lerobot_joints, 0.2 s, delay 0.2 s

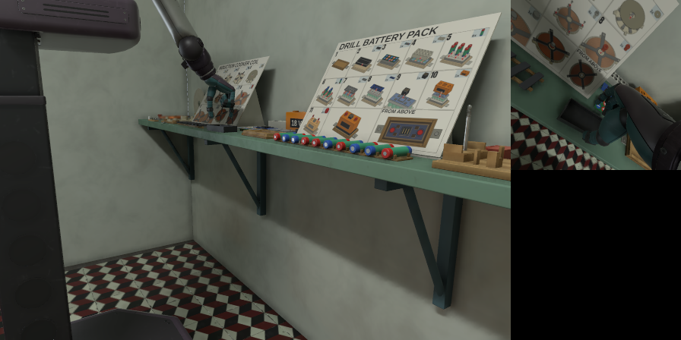R joints -61 62 -29 107 4 -12 44, 489 254 860, -1 0 -100, 100 7 -1, 41, tips 15 8 125, 15 85 126, 6 44 74, -10 40 66, -21 39 60. Torso joints 797. Base. Camera -60 -867 907, 51 84 -19, 85 -52 0
{"j1.pos": -60.7, "j2.pos": 62.4, "j3.pos": -29.3, "j4.pos": 106.9, "j5.pos": 4.2, "j6.pos": -12.3, "j7.pos": 43.9, "grip.pos": 43, "thumb_x.pos": 14.8, "thumb_y.pos": 8.1, "thumb_z.pos": 124.7, "index_x.pos": 15.5, "index_y.pos": 85.1, "index_z.pos": 125.7, "middle_x.pos": 5.9, "middle_y.pos": 43.8, "middle_z.pos": 74.3, "ring_x.pos": -10.1, "ring_y.pos": 40.3, "ring_z.pos": 66.2, "little_x.pos": -21.4, "little_y.pos": 39.1, "little_z.pos": 59.9, "t1.pos": 797.2, "forward.pos": 0.0, "left.pos": 0.0, "turn_left.pos": 0.0}

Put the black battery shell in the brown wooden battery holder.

{"j1.pos": -60.8, "j2.pos": 64.2, "j3.pos": -29.1, "j4.pos": 106.4, "j5.pos": 5.0, "j6.pos": -13.5, "j7.pos": 44.3, "grip.pos": 43, "thumb_x.pos": 15.2, "thumb_y.pos": 8.6, "thumb_z.pos": 124.9, "index_x.pos": 15.5, "index_y.pos": 85.3, "index_z.pos": 125.7, "middle_x.pos": 6.0, "middle_y.pos": 43.8, "middle_z.pos": 73.6, "ring_x.pos": -10.2, "ring_y.pos": 40.4, "ring_z.pos": 65.4, "little_x.pos": -21.1, "little_y.pos": 39.1, "little_z.pos": 60.0, "t1.pos": 797.1, "forward.pos": 0.0, "left.pos": 0.0, "turn_left.pos": 0.0}
